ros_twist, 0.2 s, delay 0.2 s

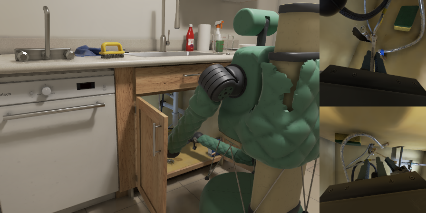R 803 -124 93, 92 13 -38, -25 93 -27, 20. L 961 -9 97, 48 -53 -69, -87 -19 -46, 12. Base. Camera -658 987 906, 82 -50 -28, -52 -85 1

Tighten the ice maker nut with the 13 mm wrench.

right_twist: {linear: {x: 0.000, y: 0.000, z: 0.000}, angular: {x: 0.00, y: 0.00, z: 0.00}}
right_gripper: {position: 0.020}
left_twist: {linear: {x: 0.061, y: 0.002, z: 0.022}, angular: {x: 0.19, y: 0.38, z: -0.50}}
left_gripper: {position: 0.000}
cmd_vel: {linear: {x: 0.000, y: 0.000}, angular: {z: 0.00}}
